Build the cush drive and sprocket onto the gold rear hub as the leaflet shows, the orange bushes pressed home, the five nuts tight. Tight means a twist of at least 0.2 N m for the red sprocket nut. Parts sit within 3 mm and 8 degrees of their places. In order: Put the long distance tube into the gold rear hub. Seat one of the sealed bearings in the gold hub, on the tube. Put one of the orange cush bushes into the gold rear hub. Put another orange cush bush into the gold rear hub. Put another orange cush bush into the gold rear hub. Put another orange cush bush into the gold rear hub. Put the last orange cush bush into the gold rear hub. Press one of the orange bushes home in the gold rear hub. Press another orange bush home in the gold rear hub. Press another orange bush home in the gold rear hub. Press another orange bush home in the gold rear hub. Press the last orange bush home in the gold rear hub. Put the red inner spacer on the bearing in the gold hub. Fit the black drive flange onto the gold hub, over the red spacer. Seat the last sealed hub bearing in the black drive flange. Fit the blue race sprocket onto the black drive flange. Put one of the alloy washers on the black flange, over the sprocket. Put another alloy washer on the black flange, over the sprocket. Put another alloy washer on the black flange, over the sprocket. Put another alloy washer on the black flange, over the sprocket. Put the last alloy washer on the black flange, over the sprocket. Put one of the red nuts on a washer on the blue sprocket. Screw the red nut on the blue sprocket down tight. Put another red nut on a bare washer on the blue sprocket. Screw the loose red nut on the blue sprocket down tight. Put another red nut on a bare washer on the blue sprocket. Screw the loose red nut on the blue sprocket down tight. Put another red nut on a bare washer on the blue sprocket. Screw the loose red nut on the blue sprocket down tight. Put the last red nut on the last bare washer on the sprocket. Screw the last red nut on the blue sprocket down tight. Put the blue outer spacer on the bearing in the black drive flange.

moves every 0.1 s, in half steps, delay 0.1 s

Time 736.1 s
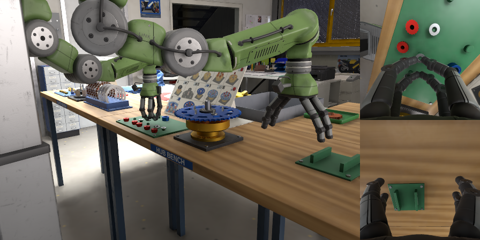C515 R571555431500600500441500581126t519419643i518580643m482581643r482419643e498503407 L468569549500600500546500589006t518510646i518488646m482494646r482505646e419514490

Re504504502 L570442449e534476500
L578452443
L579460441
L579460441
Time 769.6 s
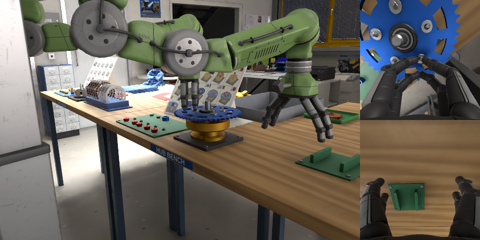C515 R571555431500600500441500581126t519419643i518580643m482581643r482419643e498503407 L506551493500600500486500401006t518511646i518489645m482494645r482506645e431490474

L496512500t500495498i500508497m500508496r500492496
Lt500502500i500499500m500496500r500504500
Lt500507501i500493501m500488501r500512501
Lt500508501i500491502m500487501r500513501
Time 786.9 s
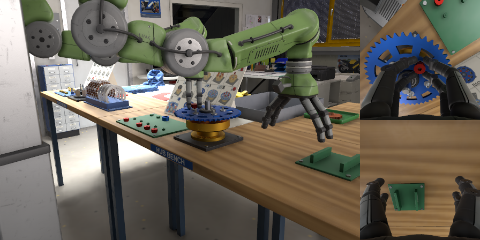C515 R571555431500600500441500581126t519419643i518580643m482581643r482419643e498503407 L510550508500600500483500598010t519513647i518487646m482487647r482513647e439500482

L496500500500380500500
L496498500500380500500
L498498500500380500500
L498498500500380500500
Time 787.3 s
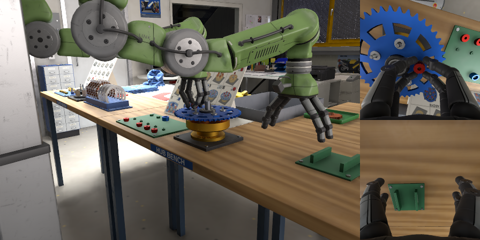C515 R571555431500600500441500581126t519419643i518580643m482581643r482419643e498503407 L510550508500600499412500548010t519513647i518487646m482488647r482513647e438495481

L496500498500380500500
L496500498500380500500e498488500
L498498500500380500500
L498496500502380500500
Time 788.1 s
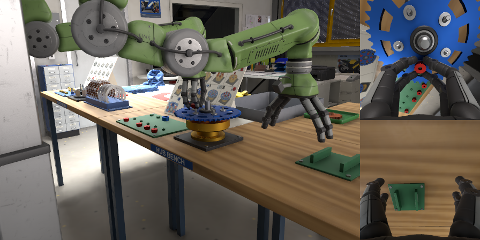C515 R571555431500600500441500581126t519419643i518580643m482581643r482419643e498503407 L510551508500600500473500404010t519513647i518487646m482487647r482513647e437487481

L498498500500380500500t500497500i500502500m500503500r500497500
L498498500500380500500t500495500i500504500m500505500r500495500
L496500500500388500500t500495500i500505500r500495500
L496500500500430500500t500495500i500505500m500505500r500494500
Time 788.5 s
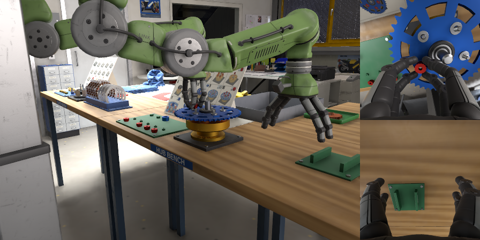C515 R571555431500600500441500581126t519419643i518580643m482581643r482419643e498503407 L510551508500600500558500419004t519509647i518489646m482490647r482510647e437482481

Lt500495500i500505500m500505500r500494500
L498498500500496500500i500505500
Lt500494497i500508497m500508496r500491496e500546498
L496498500t500490495i500514494m500514493r500485493
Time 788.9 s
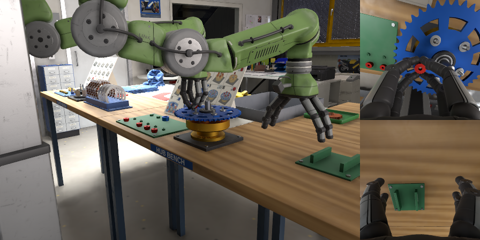C515 R571555431500600500441500581126t519419643i518580643m482581643r482419643e498503407 L510551508500600500574500432000t519506647i518493647m482493648r482507648e438482481

Lt500488494i500516492m500517492r500483491
L498498500500508500500t499487494i500519491m500519491r500480490
L498498500500550500500
L496498500500596500500
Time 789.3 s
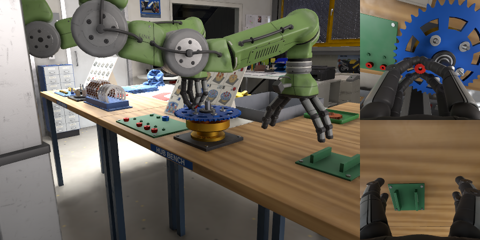C515 R571555431500600500441500581126t519419643i518580643m482581643r482419643e498503407 L510551508500600500569500427000t519504646i518494647m482495647r482506647e438483481

L496498500500616498500r500481490
L496498500500620498500t500487493i500519490m500519490r500480489
L496498500500620500500t500486493i500521489m500520489r500478488
L496498500500620500500t500485492i500522488m500521488r500477487
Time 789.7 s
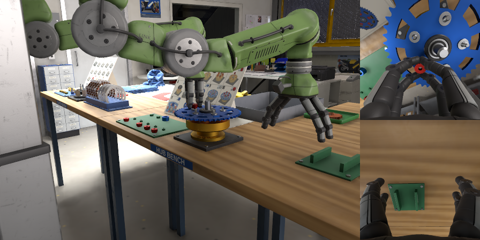C515 R571555431500600500441500581126t519419643i518580643m482581643r482419643e498503407 L510551508500600500490500400000t519504646i518494647m482495647r482506647e437486481

L496498498500620500500m500522488
L496498500500620500500m500521488
L496500500500620500500
L496500500500620500500
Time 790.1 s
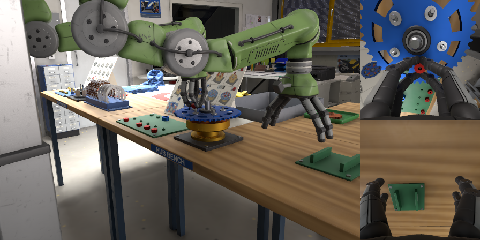C515 R571555431500600500441500581126t519419643i518580643m482581643r482419643e498503407 L510551508500600500416500445000t519504646i518493647m482496646r482506647e437490481

L496498500500620500500
L496498500500622500500m500522488
L496498500500620500500
L496500500500620500500
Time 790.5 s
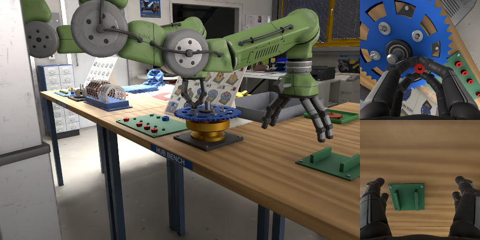C515 R571555431500600500441500581126t519419643i518580643m482581643r482419643e498503407 L510551508500600500405500531000t519504646i518493647m482496646r482506647e438494481

L496500500500620500500
L496498500500620500500
L496500500500620500500
L496500500500620500500
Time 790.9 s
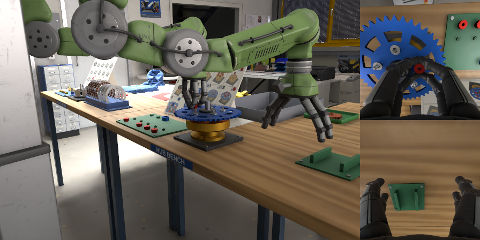C515 R571555431500600500441500581126t519419643i518580643m482581643r482419643e498503407 L510551508500600500465500594000t519504646i518493647m482496646r482506647e438497481

L496498500500620500500
L496498500500622500500
L496500500500620500500
L496500500500620500500
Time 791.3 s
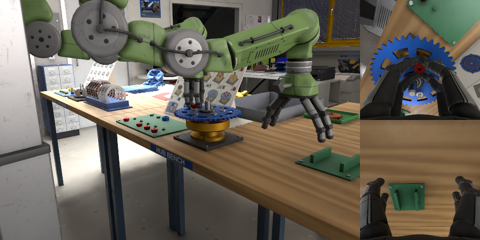C515 R571555431500600500441500581126t519419643i518580643m482581643r482419643e498503407 L510551508500600500552500586000t519504646i518494647m482496646r482506647e439501481

L494498500500620500500
L496498500500620500500
L496500500500620500500
L496500500500612500500m500521488
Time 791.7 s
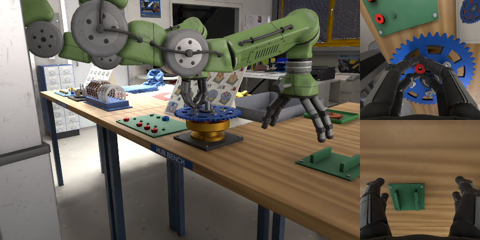C515 R571555431500600500441500581126t519419643i518580643m482581643r482419643e498503407 L510551508499600500599500513000t519504646i518494647m482496646r482506647e439505482

L496498500500570500500t499491495i500516492m500514492r500484492
L496498500500526498500t499501499i500503497m500502498r500497497
Lt499508500i500495499m500492500r500506499e510532506
Lt500508500i500493500m500492500r500507500e512530506
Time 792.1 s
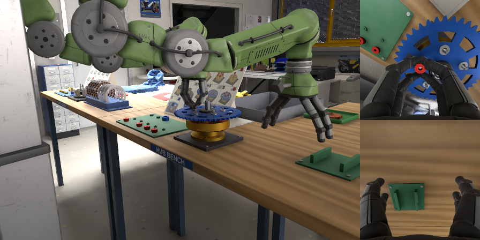C515 R571555431500600500441500581126t519419643i518580643m482581643r482419643e498503407 L510551508500600500596500471000t519506646i518493646m482495646r482507647e439506482

L498498500i500494501
Lt500504501e514530506
Lt500501500
hold
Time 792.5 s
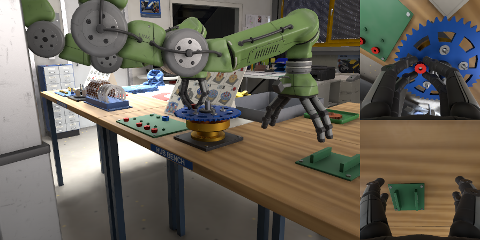C515 R571555431500600500441500581126t519419643i518580643m482581643r482419643e498503407 L510551508500600500596500471010t519513647i518487647m482487646r482513647e439506482

hold
L498498500500450500500
L498496500500400500500
L498496500500380500500r500501500
L496498500500380500500
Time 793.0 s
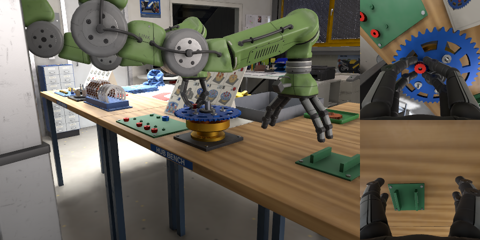C515 R571555431500600500441500581126t519419643i518580643m482581643r482419643e498503407 L510551508500600500596500528010t519513646i518487647m482487646r482513647e439503482

L496498500500380500500
L498498500500380500500
L496500500500380500500
L496498500500380500500
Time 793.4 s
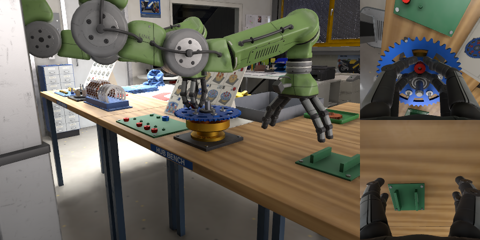C515 R571555431500600500441500581126t519419643i518580643m482581643r482419643e498503407 L510551508500600500537500593010t519513646i518487647m482487646r482513647e438499481

L498498500500380500500
L498498500500380500500
L496500498500380500500
L496500500500382500500e500488500
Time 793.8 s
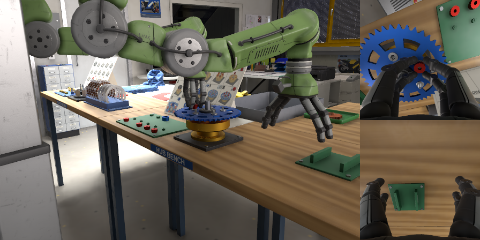C515 R571555431500600500441500581126t519419643i518580643m482581643r482419643e498503407 L510551508500600500451500587010t519513646i518487647m482488646r482513647e438494481

L498498500500380500500
L498498500500380500500
L498498500500380500500
L496498500500380500500
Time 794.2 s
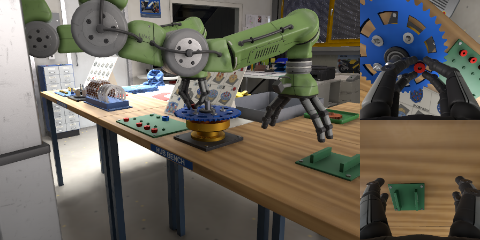C515 R571555431500600500441500581126t519419643i518580643m482581643r482419643e498503407 L510551508499600499401499516009t519513646i518488647m482487646r482513647e438490481

L496498500500380498500
L496500500500380500500
L498498500500380500500
L498498500502378500500
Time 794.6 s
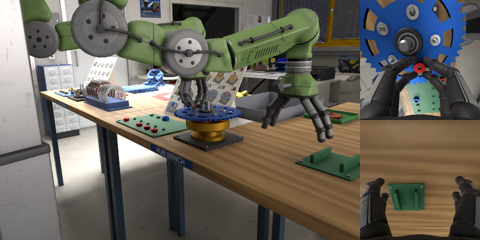C515 R571555431500600500441500581126t519419643i518580643m482581643r482419643e498503407 L510550508500600500426500433010t519513646i518487647m482487646r482513647e437486481

L496500498500380500500
L496498500500380500500
L498498500500380500500
L498498500500380500500t500498500i500503500m500502500r500497500
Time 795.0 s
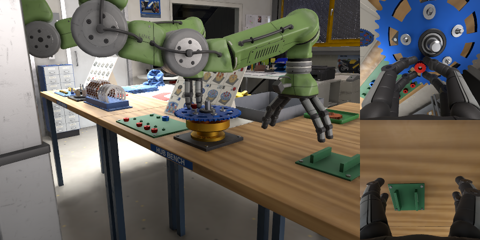C515 R571555431500600500441500581126t519419643i518580643m482581643r482419643e498503407 L510551508500600500506500400010t519513646i518487647m482487646r482513647e438482481

L498500500502380498500t500496500i500506500m500504500r500495500
L496500500502388500500t500496500r500495500
L496500498500430500500t500496500i500506500m500504500r500495500
Lt500496500i500505499m500504500r500495499
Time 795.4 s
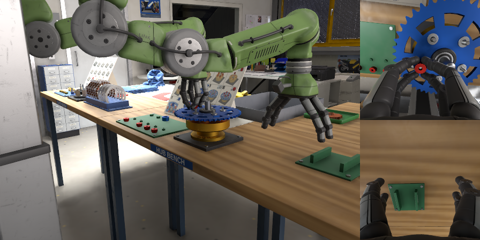C515 R571555431500600500441500581126t519419643i518580643m482581643r482419643e498503407 L510551508500600500572500431001t519509646i518492647m482491646r482508647e437482481

L498498500500496500500t500495500i500501499m500504500r500496500
Lt500497499i500506498m500503499r500496498
Lt500491496i500515493m500512494r500486494e498550500
Lt500488494i500521490m500518491r500480490
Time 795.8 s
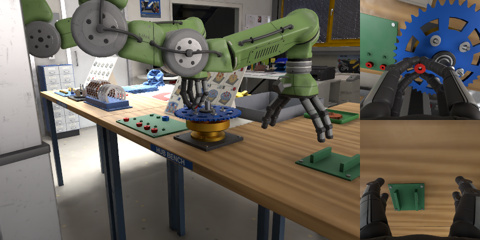C515 R571555431500600500441500581126t519419643i518580643m482581643r482419643e498503407 L510551508500600500573500432000t519506647i518494647m482493646r482506647e438482481

hold
L496498500500508498500r500482491
L496498500500550498500
L496498500500594500500
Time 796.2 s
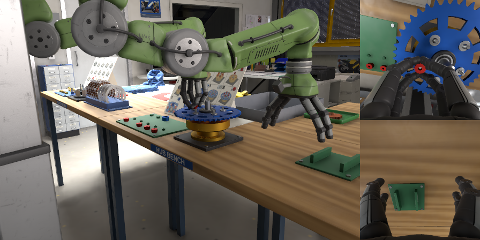C515 R571555431500600500441500581126t519419643i518580643m482581643r482419643e498503407 L510551508501600500562500422000t519506646i518495647m482494646r482505646e437483481

L496500500500616500500t500488494i500520490m500517491r500481490
L498500500500620500500t499486493i500522488m500520490r500479489
L496498500500620500500t499485492i500524486m500522488r500477487
L496498500500620500500t499484491i500525485m500523487r500476486
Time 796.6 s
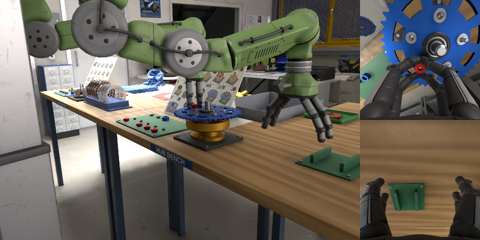C515 R571555431500600500441500581126t519419643i518580643m482581643r482419643e498503407 L510551508500600500480500402000t519505646i518495647m482495646r482505646e437486481

L496500500500620500500t500484491
L496498500500620500500
L496498500500620500500
L496498500500620500500
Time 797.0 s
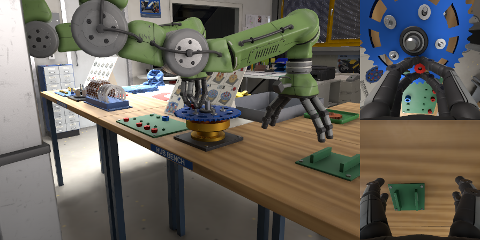C515 R571555431500600500441500581126t519419643i518580643m482581643r482419643e498503407 L510551508500600500411500455000t519505646i518495647m482495646r482505646e437490481

L496498500500620500500
L496500500500620500500
L496498500500620500500
L496498500500620500500
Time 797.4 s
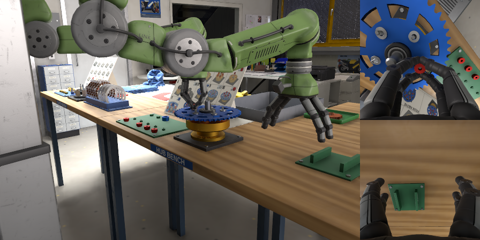C515 R571555431500600500441500581126t519419643i518580643m482581643r482419643e498503407 L510551508500600500409500541000t519505646i518495647m482495646r482505646e438494481

L496500500500622500500
L496500500500622500500
L496498500500620500500
L496498500500620500500
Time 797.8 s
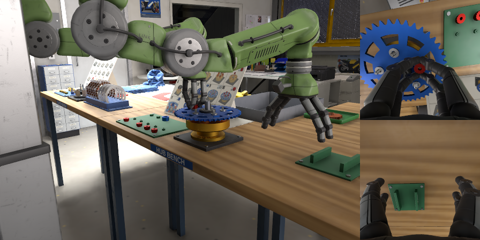C515 R571555431500600500441500581126t519419643i518580643m482581643r482419643e498503407 L510551508500600500476500597000t519505646i518495647m482495646r482505646e438497481

L496500500500620500500
L496500500500620500500
L496498500500620500500
L496498500500620500500
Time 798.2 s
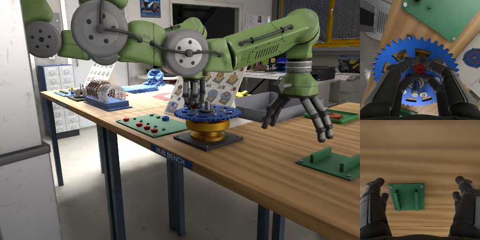C515 R571555431500600500441500581126t519419643i518580643m482581643r482419643e498503407 L510551508500600500561500579000t519505646i518495647m482495646r482505646e439501481

L496500500500620500500
L496500500500620500500
L496498500500620500500
L496498500500612498500i500525486
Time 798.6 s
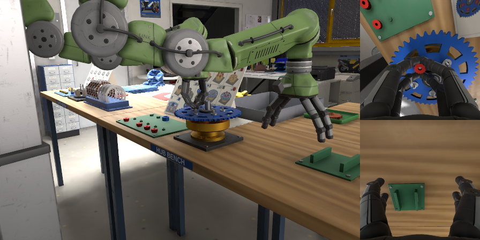C515 R571555431500600500441500581126t519419643i518580643m482581643r482419643e498503407 L510551508499600500600501502000t519505646i518495647m482495646r482505646e439505482

L496498500500570498500t499490494i500518490m500516491r500483490
L496498502500524500500t499500499i500503497m500503498r500497497
L496498500500504500500t500507501i500493500m500493501r500507500
Li500492500m500492501r500507500
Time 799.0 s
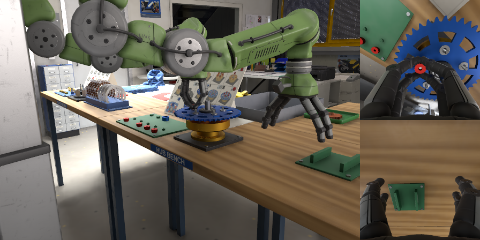C515 R571555431500600500441500581126t519419643i518580643m482581643r482419643e498503407 L510551508500600500596500471000t518508646i518494646m482493646r482507646e439506482

L498498500t500505501r500506501
Lr500504501
L498500500
hold
hold
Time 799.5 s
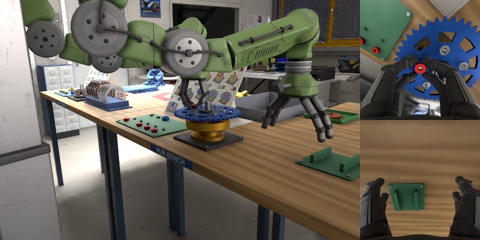C515 R571555431500600500441500581126t519419643i518580643m482581643r482419643e498503407 L510551508500600500596500471009t519513647i518487646m482487647r482513647e439506482

hold
L496496500500450500500
L496494500500400500500
L498494500500382500500r500501500
L498498498500382500500
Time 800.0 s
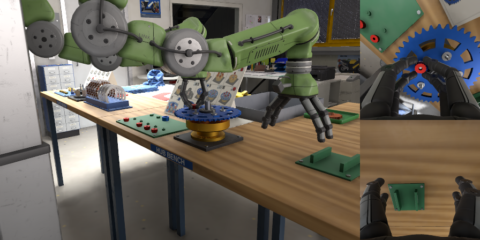C515 R571555431500600500441500581126t519419643i518580643m482581643r482419643e498503407 L510551508500600500598500518009t518513647i518487646m482487647r482513647e439503482

L498500500500380500500
L498498500500378500500
L496498500500380500500
L496498500500380500500
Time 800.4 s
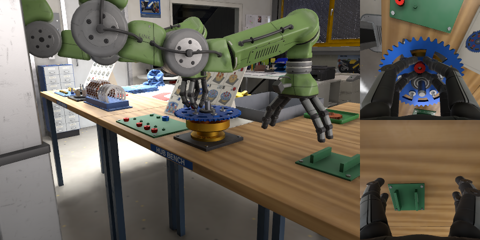C515 R571555431500600500441500581126t519419643i518580643m482581643r482419643e498503407 L510550508500600500548500588009t518513647i518487646m482487647r482513647e438498481

L496498500500380500500
L496498500500380500500
L498500500500380500500
L498500500500380500500e502488502
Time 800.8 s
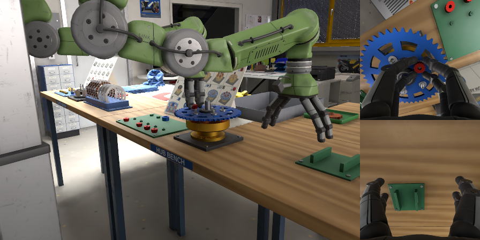C515 R571555431500600500441500581126t519419643i518580643m482581643r482419643e498503407 L510551508500600500461500592009t518513647i518487646m482487647r482513647e438494481

L498498500500382500500
L496498500500380500500
L496498500500380500500
L496500500500380500500
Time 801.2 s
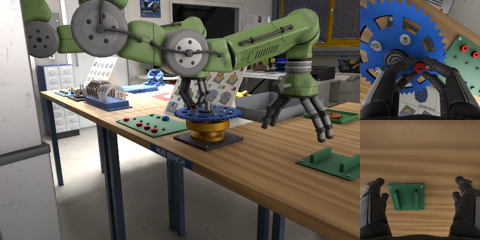C515 R571555431500600500441500581126t519419643i518580643m482581643r482419643e498503407 L510551508500600500404500527009t518513647i518487646m482487647r482513647e438490481

L498498500500380500500
L498498500500380500500
L498498500500380498500
L496498500502380500500
